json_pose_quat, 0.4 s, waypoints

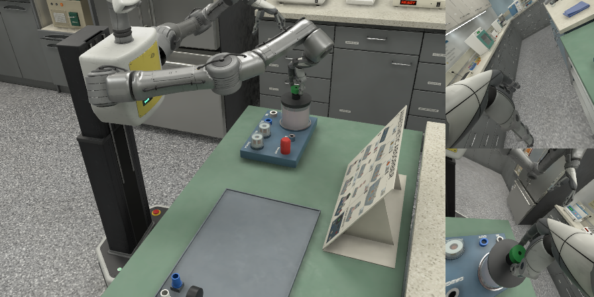R 636 181 193, -1 0 -100, -64 77 0, 25, tips 14 22 134, 16 79 136, 7 48 80, -11 43 71. L 443 540 274, -1 -1 -100, -93 -36 1, 104, tips 9 10 133, 25 -112 135, 7 -113 135, -11 -113 131. Base. Camera 888 -1304 954, -29 77 -56, 95 31 -7
{"right": {"position": [0.636, 0.181, 0.193], "rotation": [0.003, 0.340, -0.940, -0.001], "gripper": 0.025, "thumb": [0.014, 0.022, 0.134], "index": [0.016, 0.079, 0.136], "middle": [0.007, 0.048, 0.080], "ring": [-0.011, 0.043, 0.071]}, "left": {"position": [0.443, 0.540, 0.274], "rotation": [0.004, 0.825, -0.565, -0.001], "gripper": 0.104, "thumb": [0.009, 0.010, 0.133], "index": [0.025, -0.112, 0.135], "middle": [0.007, -0.113, 0.135], "ring": [-0.011, -0.113, 0.131]}, "base": [0.000, 0.000, 0.000]}

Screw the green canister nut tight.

{"right": {"rotation": [0.004, 0.340, -0.941, -0.001], "gripper": 0.004, "thumb": [0.015, 0.038, 0.131], "index": [0.018, 0.060, 0.132], "middle": [0.007, 0.047, 0.077], "ring": [-0.011, 0.043, 0.068]}}
